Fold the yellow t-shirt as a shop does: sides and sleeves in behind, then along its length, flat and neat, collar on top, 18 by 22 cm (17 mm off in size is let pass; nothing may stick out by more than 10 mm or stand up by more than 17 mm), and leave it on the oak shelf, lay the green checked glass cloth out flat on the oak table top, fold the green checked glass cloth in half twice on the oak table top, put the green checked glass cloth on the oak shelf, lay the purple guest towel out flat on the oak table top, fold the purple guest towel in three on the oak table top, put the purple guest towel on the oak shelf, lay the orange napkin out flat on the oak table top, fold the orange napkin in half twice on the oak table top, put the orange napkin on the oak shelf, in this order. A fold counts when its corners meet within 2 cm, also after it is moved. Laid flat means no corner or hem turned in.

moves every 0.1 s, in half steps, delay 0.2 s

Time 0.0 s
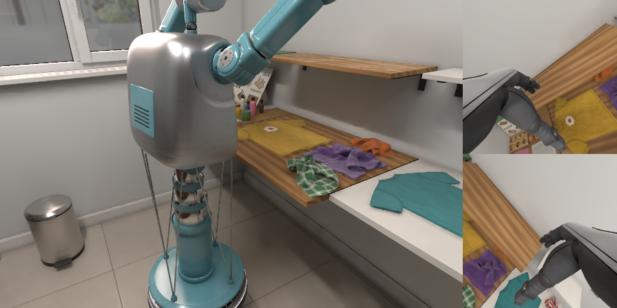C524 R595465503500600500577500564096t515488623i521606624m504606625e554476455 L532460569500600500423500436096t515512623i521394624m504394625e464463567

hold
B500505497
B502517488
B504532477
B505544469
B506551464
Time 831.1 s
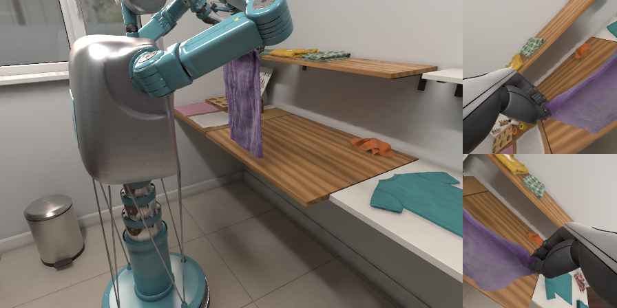C524 R516523514505600503587494549000t516537625i522550626m504549624e520498435 L487523563506600503413507451000t516463625i522449626m506450625e422497606

R495570497494500510500 L495570497494500510500
R498570499495500509500 L498572499495500509500
R500572500495500509500 L500572500495500509500
R500572500495500509500 L500570500495500509500t504459478
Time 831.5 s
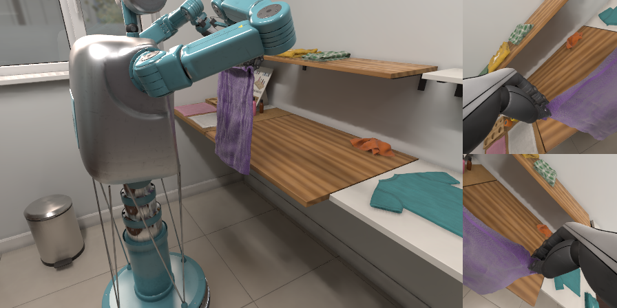C524 R513537512497600498587503550000t516537625i522550626m504549624e522503435 L485538562498600499413497451000t516463625i522449626m506450625e422503609

R500572500495500509500 L500572500495500509500
R500572500495500509500e507532499 L500572500495500509500e503530506
R507570504e506530497 L507570504496500507500
R514566508498500503500 L514566508
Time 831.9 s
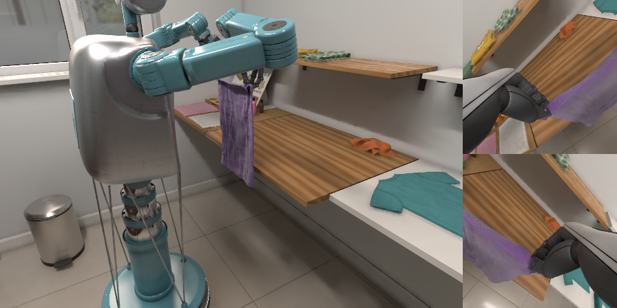C524 R513553512491599495586510549000t516537625i522550626m504549624e524512435 L484553562491599495414490451000t516462625i522449626m506450625e423511610

R521562512500500500500 L521564512e507542504
R528562516 L528562516501500498500e506548506
R533560519502500497500e505544503 L533560519502500497500
R533560519503500495500 L535558520503500495500
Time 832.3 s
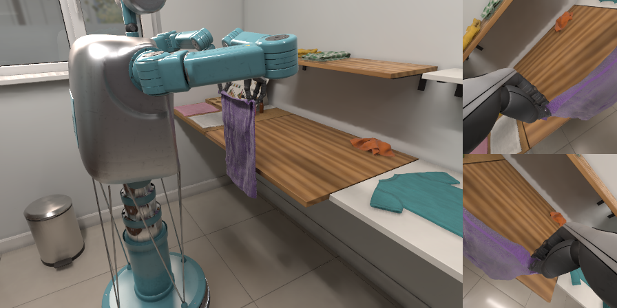C524 R516567514489599494586512549000t516537625i522550626m504549624e525519436 L488567564489599494414487451000t516462625i522449626m506450625e424518611

R533560519503500495500 L533560519503500495500
R535560520505500496500 L533560519503500495500
R535560520505500496500 L535560520501500494500
R535558520503500495500 L535560520501500494500
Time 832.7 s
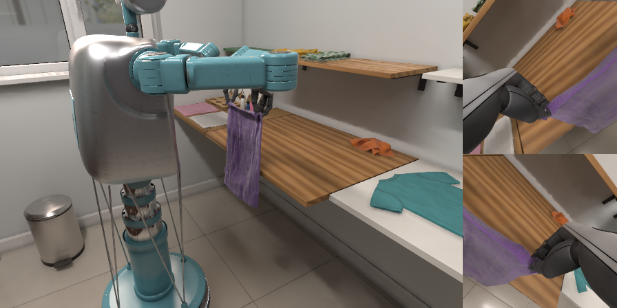C524 R523580518492600495587509549000t516537625i522550626m504549624e526527437 L495580568492600496413491451000t516462625i522449626m506450625e426527611

R535556520503500495500 L534558522503500495500
R538556522503500495500 L537554524503500495500
R542554524503500495500e497522517 L542550524503500495500
R543550525503500495500 L543550525503500495500
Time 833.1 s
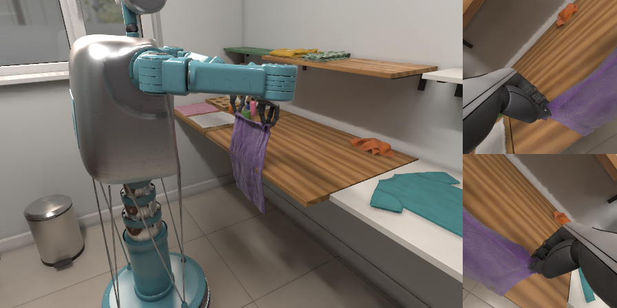C524 R531593523495600497587505549000t516537625i522550626m504549624e526535439 L503593573495600497413495451000t516462625i522449626m506450625e428534610

R545546526504500493500 L543550525504500493500e517522487
R545548526504500493500 L545548526504500493500e518522485
R545548526504500493500 L547546527504500493500e519524483
R545546526504500493500 L545546526502500492500e520526481
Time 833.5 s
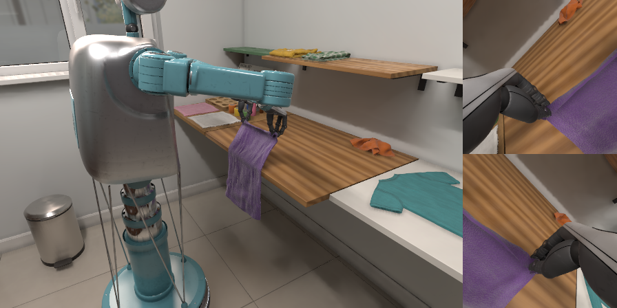C524 R541604528499600499587501549000t516537625i522550626m504549624e525540443 L512604578499600500413499451000t516462625i522449626m506450625e431540607

R545546526506500494500 L545546526502500492500
R547546527506500494500 L547546527504498493500
R551542527504500493500 L549544528504500493500
R550540529504500493500 L549540528503500495500
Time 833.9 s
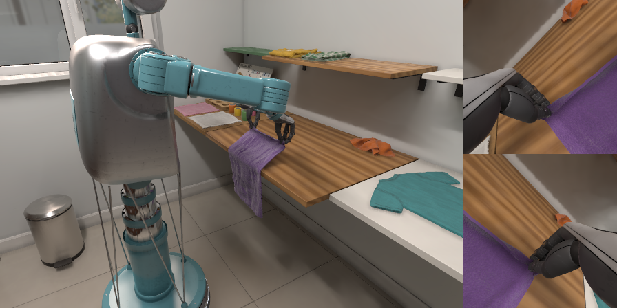C524 R551614534503600502587496549000t516537625i522550626m504549624e524546449 L522614584504600502413504451000t516462625i522449626m506450625e435545603

R545534526504500493500 L546534528503500495500
R538530522e485512538 L540530523503500495500
R528520516502500497500 L528520516503500495500
R516510512 L516512509
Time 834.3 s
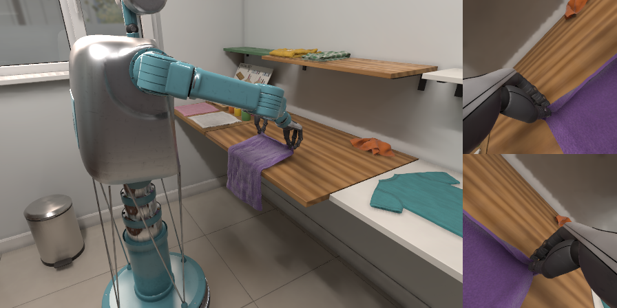C524 R561622540508600504587491549000t516537625i522550626m504549624e521552457 L533622590507600504413508451000t516462625i522449626m506450625e441551596

L507504504
R502500501
hold
hold
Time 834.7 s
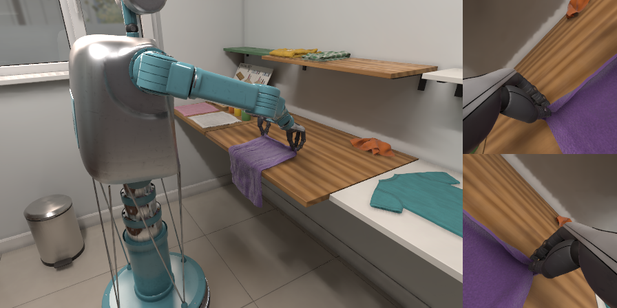C524 R564624542509600505586490549000t516537625i522550626m504549624e519553461 L536624591508600505414510451000t516462625i522449626m506450625e443553593

hold
hold
hold
hold
